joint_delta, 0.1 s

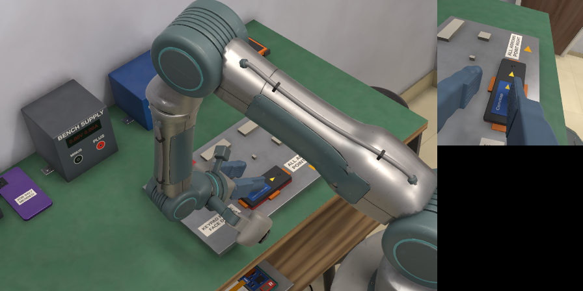R joints -9 57 113 -69 58 -6, 470 -133 54, -9 -82 -57, -99 15 -7, 39. Torso joints 262. Camera -180 618 1173, 50 -50 -71, -77 -64 -9

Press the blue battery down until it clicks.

R500501499499498501500
